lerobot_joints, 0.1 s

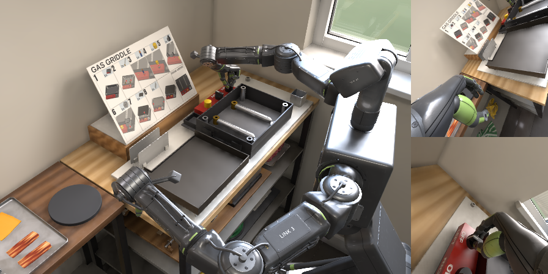R joints 93 38 -104 50 65 -110 113, 539 -477 976, -18 -6 -98, -31 -94 11, 6, tips 13 36 124, 23 57 126, 7 58 125, -10 43 56, -22 42 51. L joints 92 63 -81 83 107 -67 -30, 542 323 1054, 2 0 -100, -66 75 -1, 36, tips 15 -22 124, 24 -72 125, 6 -73 125, -10 -40 66, -22 -39 59. Torso joints 428. Base. Camera 110 958 1929, 27 -72 -64, -93 -36 2
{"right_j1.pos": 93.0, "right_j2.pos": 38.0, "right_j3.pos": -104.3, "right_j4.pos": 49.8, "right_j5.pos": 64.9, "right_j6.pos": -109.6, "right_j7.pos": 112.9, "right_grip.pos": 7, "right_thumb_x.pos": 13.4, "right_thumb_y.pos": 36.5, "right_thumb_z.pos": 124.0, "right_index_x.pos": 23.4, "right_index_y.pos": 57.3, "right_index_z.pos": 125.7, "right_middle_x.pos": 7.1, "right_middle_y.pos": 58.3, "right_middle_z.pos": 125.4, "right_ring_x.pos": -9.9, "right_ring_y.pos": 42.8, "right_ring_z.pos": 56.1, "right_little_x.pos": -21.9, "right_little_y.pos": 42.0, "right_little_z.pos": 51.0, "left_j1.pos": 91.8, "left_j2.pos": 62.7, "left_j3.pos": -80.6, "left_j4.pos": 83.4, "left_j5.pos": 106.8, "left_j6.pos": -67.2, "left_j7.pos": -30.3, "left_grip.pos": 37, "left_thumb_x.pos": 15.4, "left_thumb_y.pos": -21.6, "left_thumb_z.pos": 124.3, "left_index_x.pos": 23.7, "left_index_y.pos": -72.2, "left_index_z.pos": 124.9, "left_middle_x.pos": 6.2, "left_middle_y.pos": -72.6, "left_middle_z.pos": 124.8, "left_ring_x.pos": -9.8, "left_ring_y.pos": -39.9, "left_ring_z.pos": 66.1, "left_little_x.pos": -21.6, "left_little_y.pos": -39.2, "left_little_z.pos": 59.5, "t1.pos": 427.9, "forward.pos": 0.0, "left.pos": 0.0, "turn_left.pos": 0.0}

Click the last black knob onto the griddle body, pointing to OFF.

{"right_j1.pos": 93.4, "right_j2.pos": 38.6, "right_j3.pos": -104.2, "right_j4.pos": 51.5, "right_j5.pos": 64.7, "right_j6.pos": -110.7, "right_j7.pos": 113.3, "right_grip.pos": 0, "right_thumb_x.pos": 16.3, "right_thumb_y.pos": 58.0, "right_thumb_z.pos": 115.6, "right_index_x.pos": 21.3, "right_index_y.pos": 45.2, "right_index_z.pos": 121.4, "right_middle_x.pos": 5.6, "right_middle_y.pos": 46.8, "right_middle_z.pos": 120.0, "right_ring_x.pos": -10.0, "right_ring_y.pos": 42.7, "right_ring_z.pos": 56.0, "right_little_x.pos": -21.6, "right_little_y.pos": 42.0, "right_little_z.pos": 50.9, "left_j1.pos": 91.8, "left_j2.pos": 63.1, "left_j3.pos": -80.5, "left_j4.pos": 83.7, "left_j5.pos": 107.0, "left_j6.pos": -67.3, "left_j7.pos": -30.5, "left_grip.pos": 38, "left_thumb_x.pos": 15.8, "left_thumb_y.pos": -21.8, "left_thumb_z.pos": 124.3, "left_index_x.pos": 23.8, "left_index_y.pos": -72.3, "left_index_z.pos": 124.9, "left_middle_x.pos": 6.2, "left_middle_y.pos": -72.5, "left_middle_z.pos": 124.8, "left_ring_x.pos": -10.0, "left_ring_y.pos": -39.9, "left_ring_z.pos": 65.4, "left_little_x.pos": -21.3, "left_little_y.pos": -39.3, "left_little_z.pos": 58.7, "t1.pos": 427.9, "forward.pos": 0.0, "left.pos": 0.1, "turn_left.pos": 0.0}
